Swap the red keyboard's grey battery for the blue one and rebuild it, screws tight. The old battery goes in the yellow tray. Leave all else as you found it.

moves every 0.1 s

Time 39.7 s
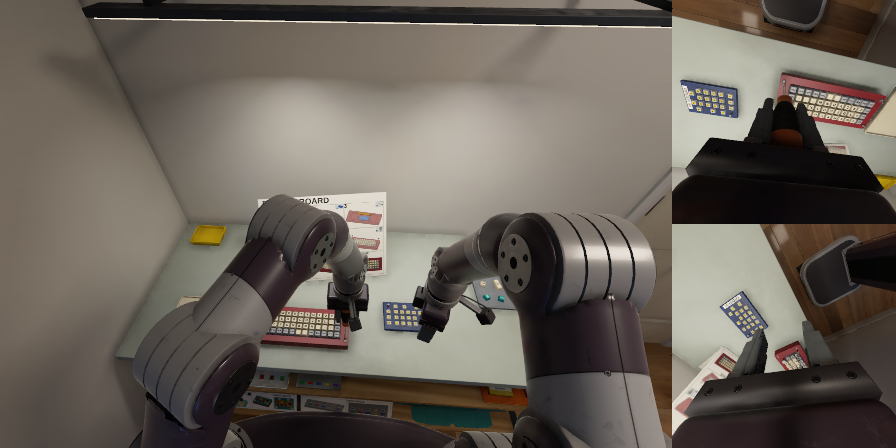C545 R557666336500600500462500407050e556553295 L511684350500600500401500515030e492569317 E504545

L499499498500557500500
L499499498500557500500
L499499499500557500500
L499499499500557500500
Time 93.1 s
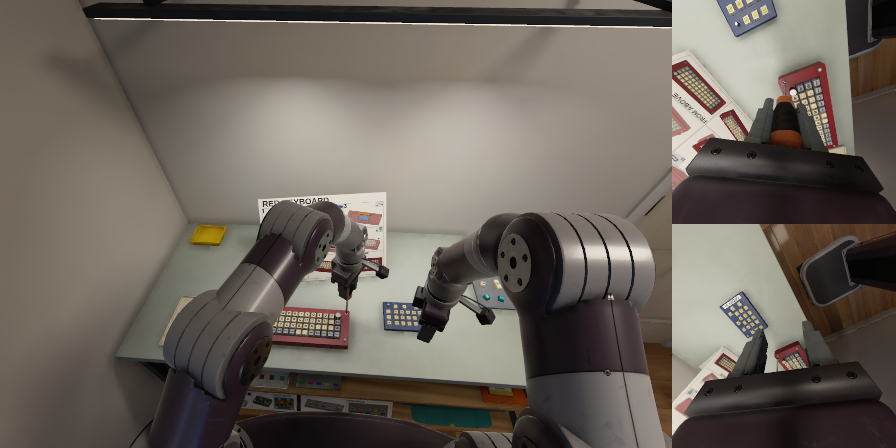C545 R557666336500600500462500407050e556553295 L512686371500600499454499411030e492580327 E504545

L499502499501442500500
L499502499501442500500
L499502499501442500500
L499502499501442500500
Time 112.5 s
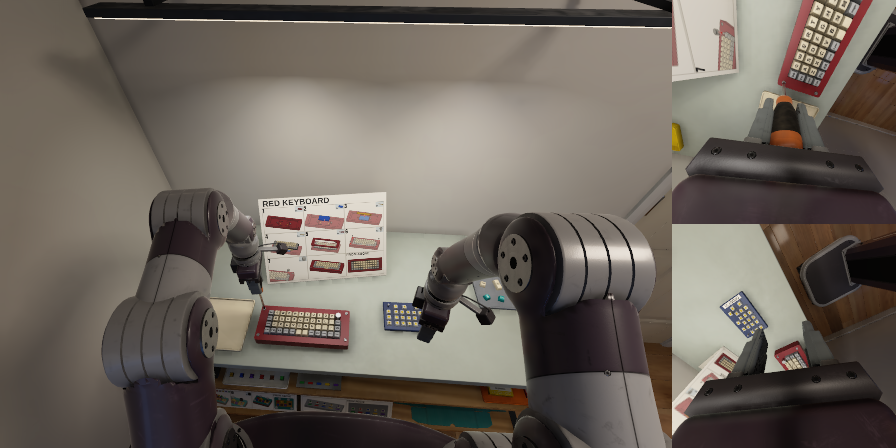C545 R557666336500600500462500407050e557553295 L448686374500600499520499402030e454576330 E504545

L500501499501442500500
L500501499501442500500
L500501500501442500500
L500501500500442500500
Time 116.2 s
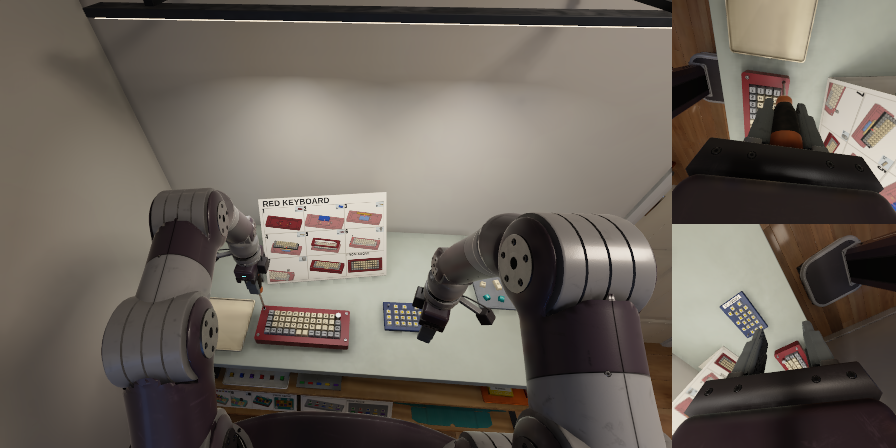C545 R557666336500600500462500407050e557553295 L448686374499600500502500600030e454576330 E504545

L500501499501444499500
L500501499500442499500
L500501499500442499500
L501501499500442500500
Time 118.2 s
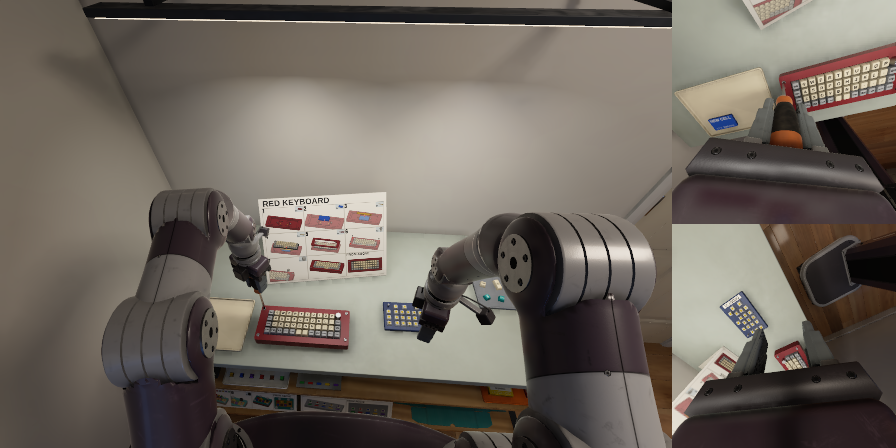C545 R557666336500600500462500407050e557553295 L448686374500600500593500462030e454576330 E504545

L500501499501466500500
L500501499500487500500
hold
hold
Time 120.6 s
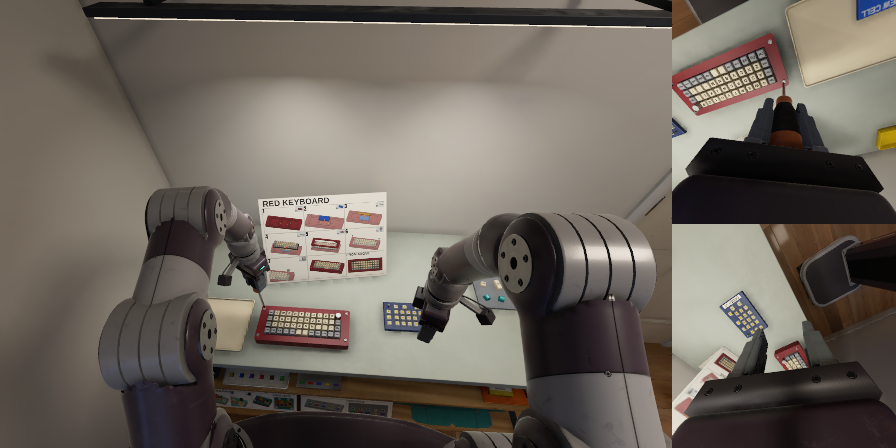C545 R557666336500600500462500407050e557553294 L448684374500600500422500563030e454574329 E504545

L500499499500557500500
L500499499500557500500
L500499499500557500500
L501499499500553500500
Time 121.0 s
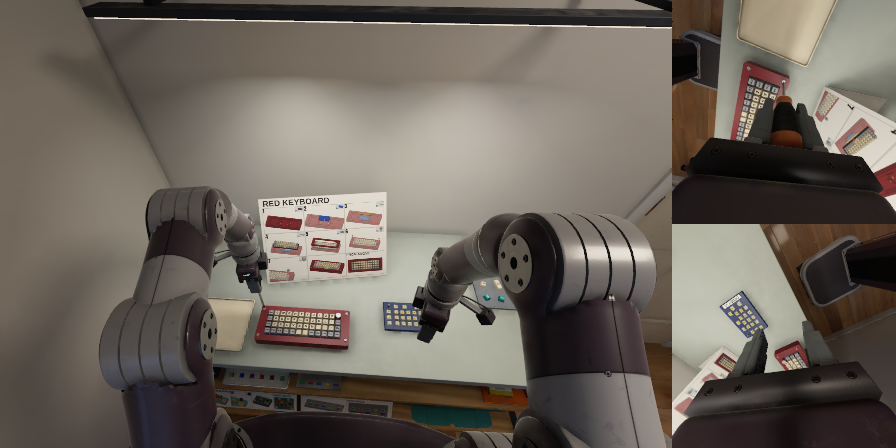C545 R557666336500600500462500407050e557553294 L448685374500600500498500600030e454574329 E504545

L501503499500533500500
L500507499501508500500
L500505499501477500500
L500501499500454500500
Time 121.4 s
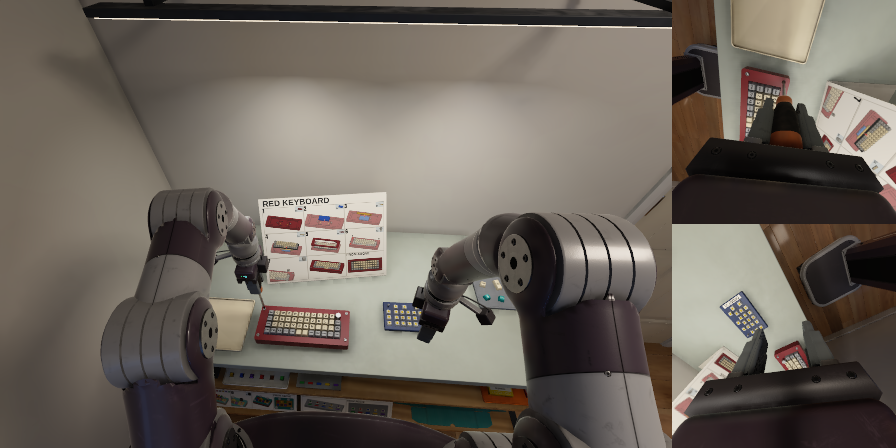C545 R557666336500600500462500407050e557553295 L448686374500600500492500600030e454575330 E504545

L500501499500444500500
L500501499500442500500
L500501499500442500500
L500501499501442500500
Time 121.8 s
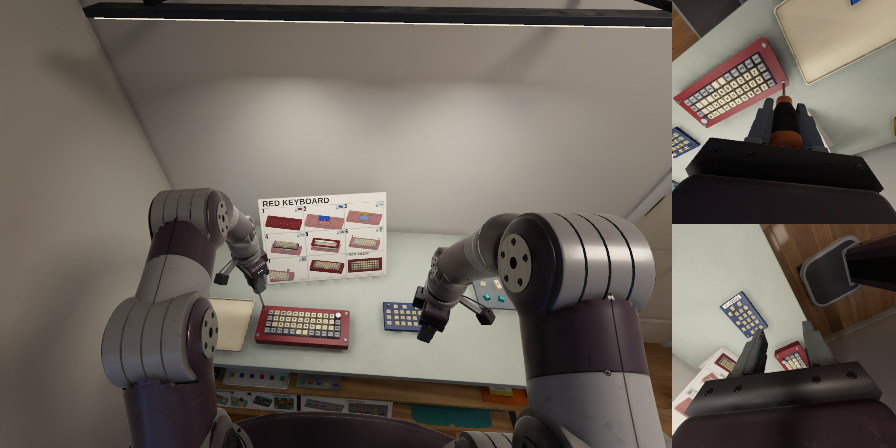C545 R557666336500600500462500407050e557553295 L448686374499600500419500559030e454576330 E504545

L500501498501442500500
L500501499501442499500
L500501499500442499500
L500501499500442499500
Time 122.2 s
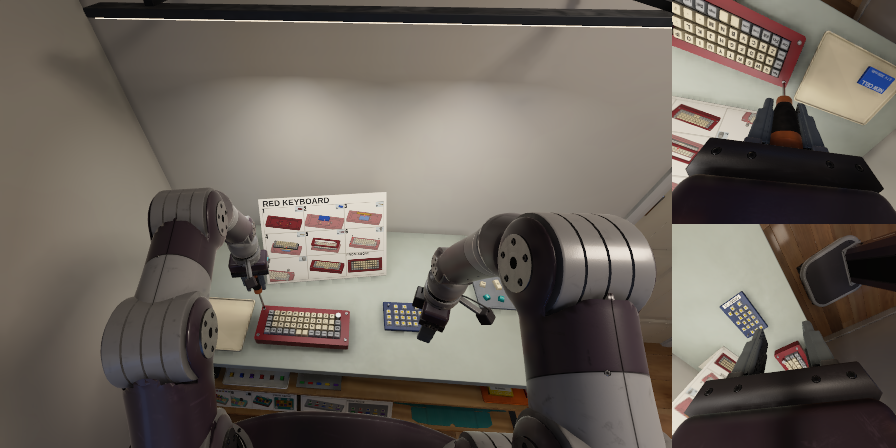C545 R557666336500600500462500407050e557553295 L448686374500600500403500476030e454576330 E504545

L501501499500442500500
L501501499501442500500
L501501499501442500500
L500501499501442499500
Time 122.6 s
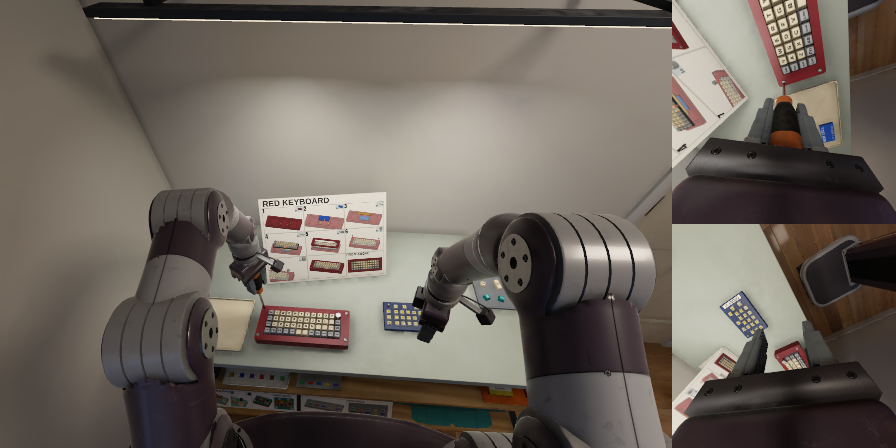C545 R557666336500600500462500407050e557553295 L448686374499600500456499410030e454575330 E504545

L500501499501442499500
L500501499501442499500
L501501500500442500500
L501501500500442500500
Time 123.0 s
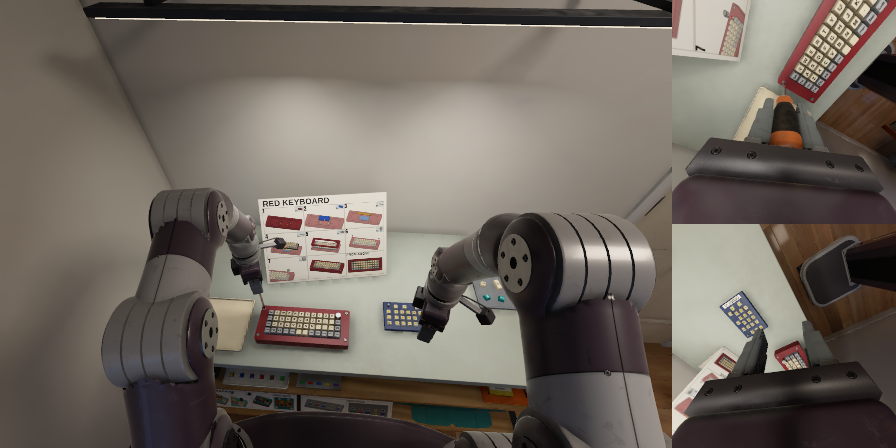C545 R557666336500600500462500407050e557553295 L448686374499600499541499409030e454576330 E504545

L500501499501442500500
L500501499501442500500
L500501499501442500500
L500501499501446500500
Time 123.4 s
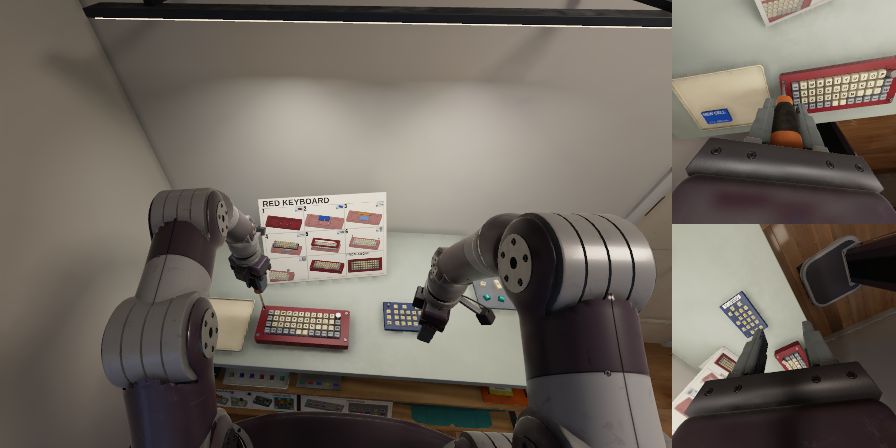C545 R557666336500600500462500407050e557553295 L448686374500600500596500471030e454576330 E504545

L500501499501466500500
L500501500501487500500
hold
hold
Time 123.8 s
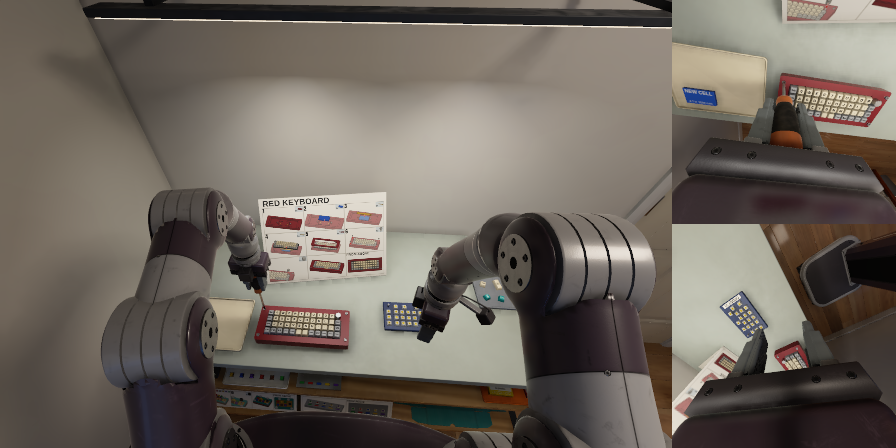C545 R557666336500600500462500407050e557553295 L448686374500600500600500491030e454576330 E504545

L500497499
L500493499501503500500
L500493499500524500500
L500496498500546500500
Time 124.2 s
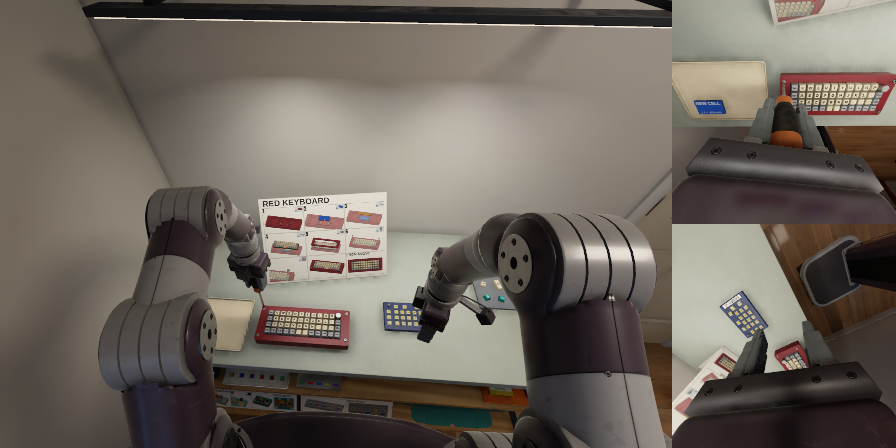C545 R557666336500600500462500407050e557553294 L448684374500600500594500466030e454574329 E504545

L500498499500555500500
L500499499500556500500
L501499499500557500500
L501499499500557500500
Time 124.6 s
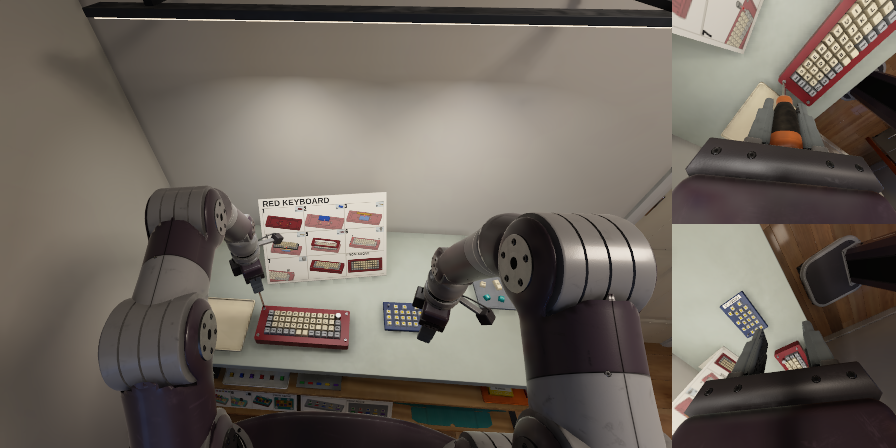C545 R557666336500600500462500407050e557553294 L448684374500600500535501406030e454574329 E504545

L500499499500557500500
L500499499500557500500
L500499499500557500500
L500499499500557500500
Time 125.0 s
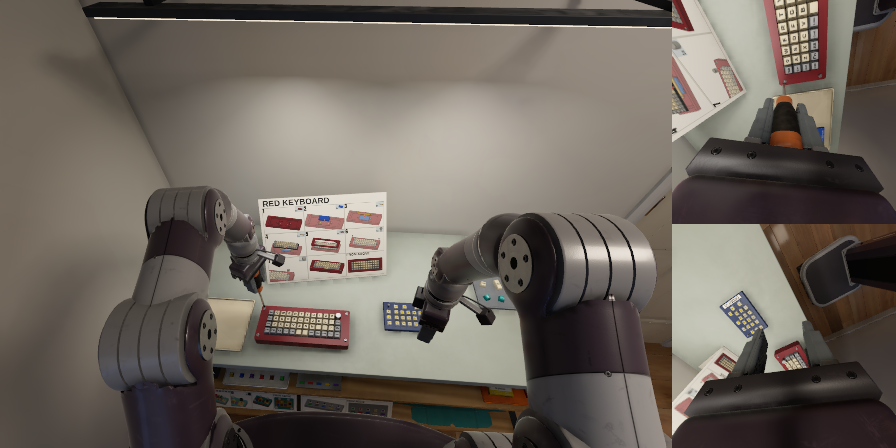C545 R557666336500600500462500407050e557553294 L448684374500600501451500413030e454574329 E504545

L500499499500557500500
L500499499500557500500
L500498499500557500500
L500498499500557501500
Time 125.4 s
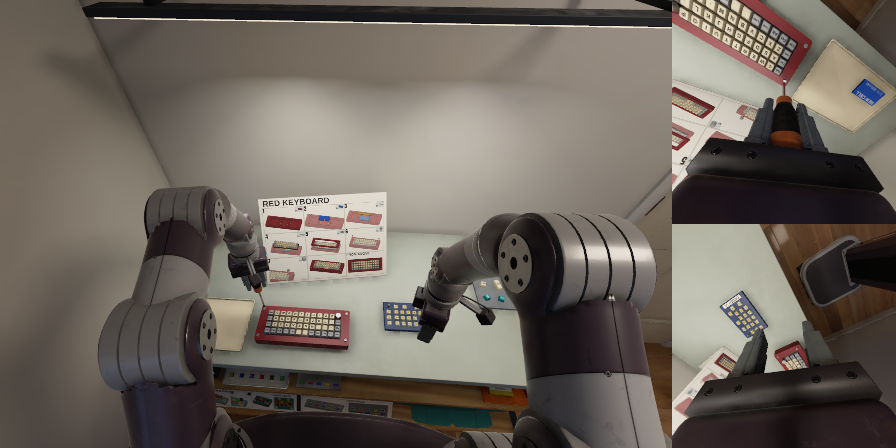C545 R557666336500600500462500407050e557553294 L448684374500600500402500482030e454574329 E504545

L500499499500557501500
L501499498500557500500
L501499498500557500500
L500499499500557500500
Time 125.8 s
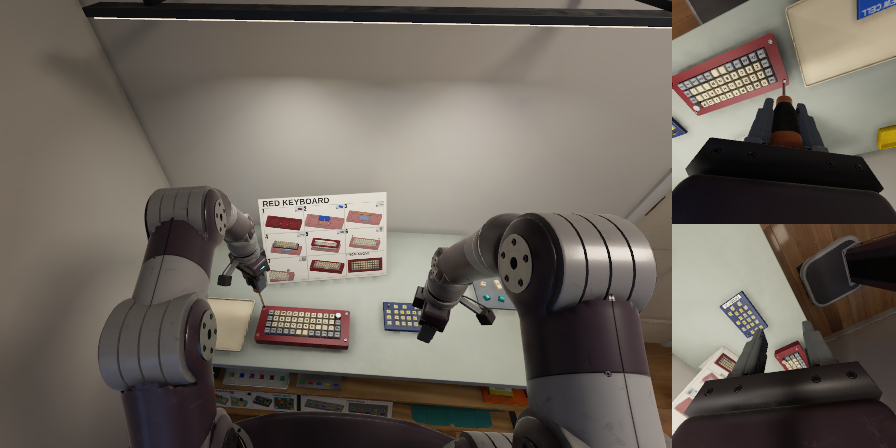C545 R557666336500600500462500407050e557553294 L448684374500600500423500564030e454574329 E504545

L500499499500557500500
L500499499500557500500
L500499499500557500500
L500499499500553500500
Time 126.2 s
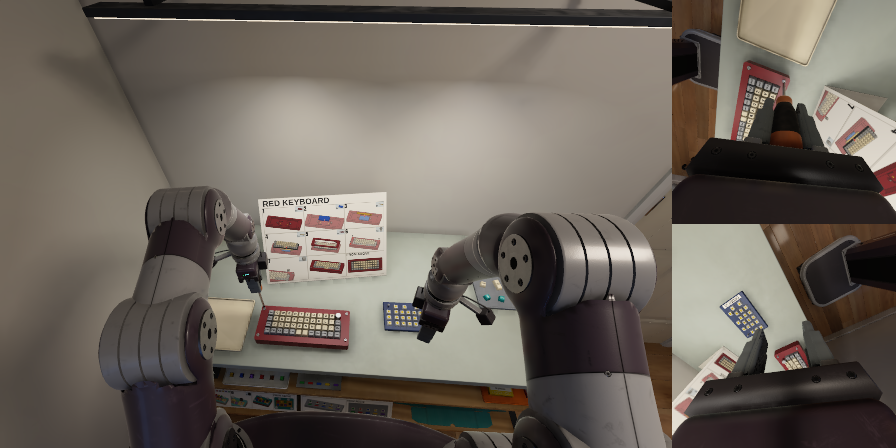C545 R557666336500600500462500407050e557553294 L448684374500600500498500600030e454574329 E504545

L500503499501533500500
L501507499501507500500
L500505499500477500500
L500501499500454500500
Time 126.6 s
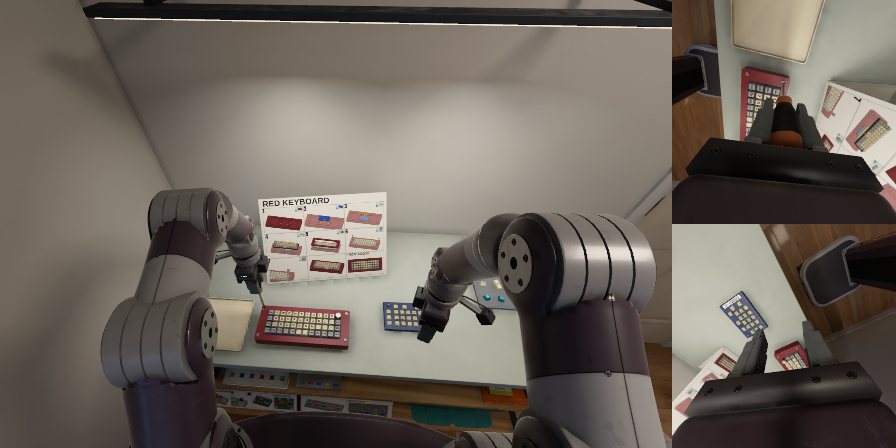C545 R557666336500600500462500407050e557553295 L448686374500600500492500600030e454575330 E504545

L500501499500444500500
L501501499500442500500
L500501499500442500500
L500501499501442500500
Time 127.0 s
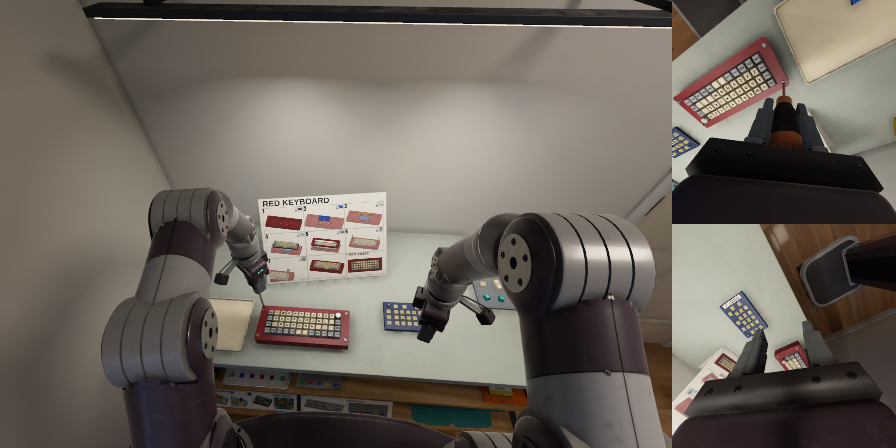C545 R557666336500600500462500407050e557553295 L448686374499600500419500558030e454575330 E504545

L500501499501442500500
L500501499500442499500
L500501499500442499500
L500501499501442500500
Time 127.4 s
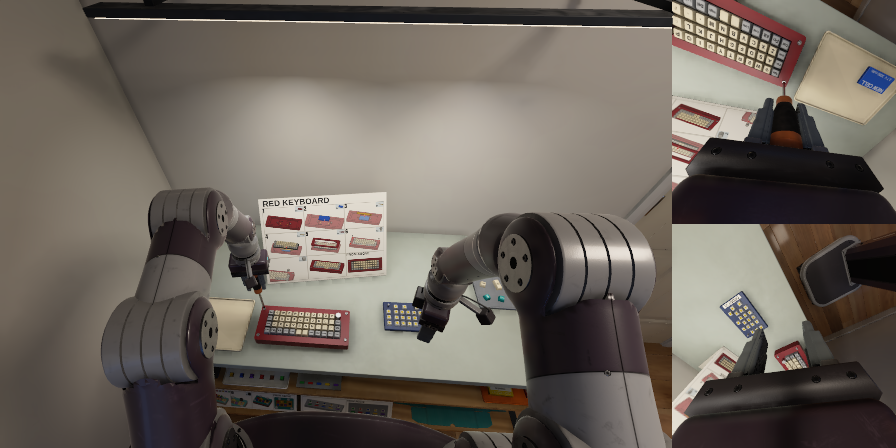C545 R557666336500600500462500407050e557553295 L448686374500600500403499475030e454576330 E504545

L501501499501442500500
L500501499501442500500
L500501499501442499500
L500501499501442499500
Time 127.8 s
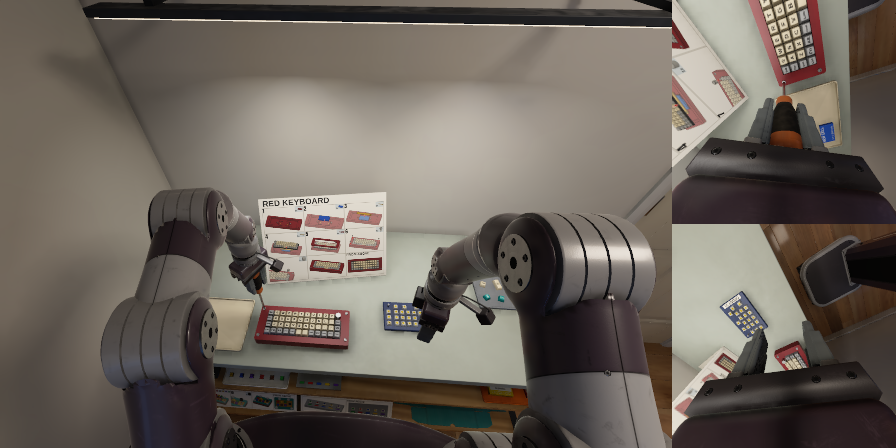C545 R557666336500600500462500407050e557553295 L448686374499600500457500410030e454575330 E504545

L500501499501442499500
L500501499501442500500
L501501499500442500500
L501501500500442500500
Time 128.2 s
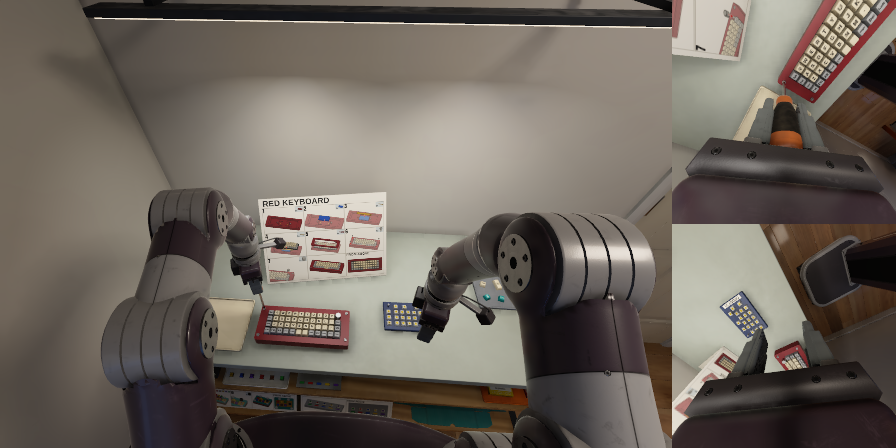C545 R557666336500600500462500407050e557553295 L448686374499600499541500409030e454575330 E504545

L500501499501442500500
L500501499501442500500
L500501499501442500500
L500501499501446500500
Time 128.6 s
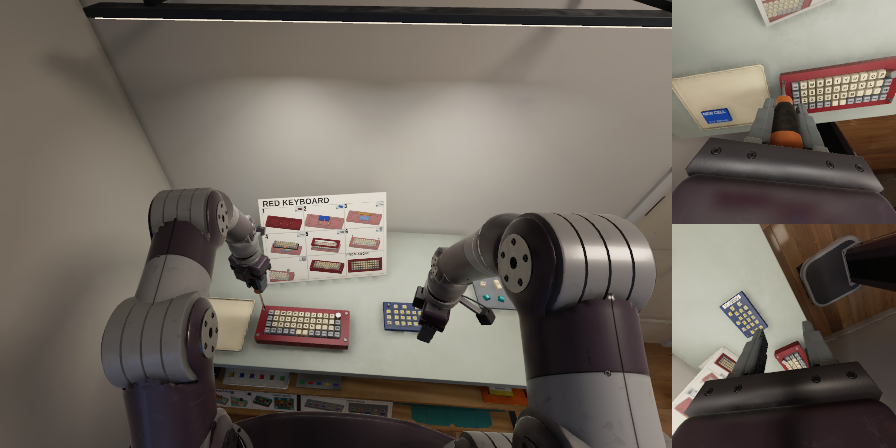C545 R557666336500600500462500407050e557553295 L448686374500600500596500472030e454575330 E504545

L500501499501466500500
hold
hold
hold
L500497499
